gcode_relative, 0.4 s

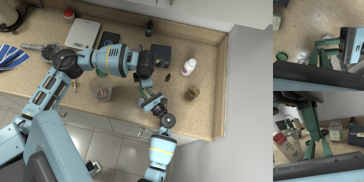R 574 252 126, -1 100 0, 100 1 0, 22. L 574 254 152, 0 -1 -100, -30 -95 1, 8. Base. Camera 323 0 962, 24 28 -93, 84 -55 5

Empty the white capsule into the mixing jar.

T1 G91 G1 X0.0 Y0.0 Z-0.1 A0.3 B0.0 C0.0 S18.0
T2 G91 G1 X0.0 Y0.0 Z0.0 A0.0 B0.0 C0.0 S5.9
